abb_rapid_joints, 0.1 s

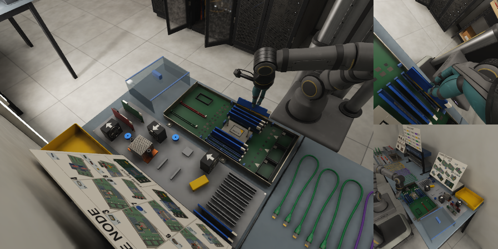R joints -66 36 -117 122 21 89 116, 273 -151 59, 38 8 -92, -93 0 -38, 1, tips 13 33 105, 19 46 106, 4 47 105. Torso joints 368. Base. Camera 824 6 684, -42 -40 -81, -63 77 -5
MoveAbsJ [-65.9,36.1,-117.1,121.6,20.6,88.7,115.6], vmax, fine, tool0;
g_MoveTo 0.6;
Set_thumb [12.7,33.0,104.7];
Set_index [18.6,45.7,105.8];
Set_middle [3.7,46.7,105.4];
Set_torso [368.0];
Set_base [0.0,0.0,0.0];

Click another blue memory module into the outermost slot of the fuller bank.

MoveAbsJ [-53.5,34.2,-100.2,111.7,14.0,96.4,121.5], vmax, fine, tool0;
g_MoveTo 0.4;
Set_thumb [13.3,41.7,101.7];
Set_index [17.8,39.7,103.6];
Set_middle [3.8,43.9,104.3];
Set_base [0.0,0.1,0.0];
